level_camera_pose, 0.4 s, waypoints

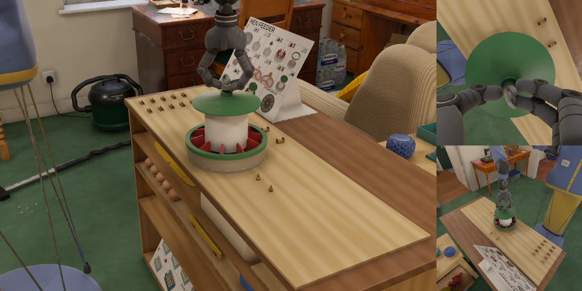R 18 487 1304, 0 100 0, 99 0 -15, 18, tips 0 -22 159, 15 19 160, -15 19 160. Base. Camera 706, 0 46 89, 100 1 0
R504622576500600500599500485018t500500500i500500500m500500500 B500500500

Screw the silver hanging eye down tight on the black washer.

R505623576500600500596500472017t500498500i500499500m500492500
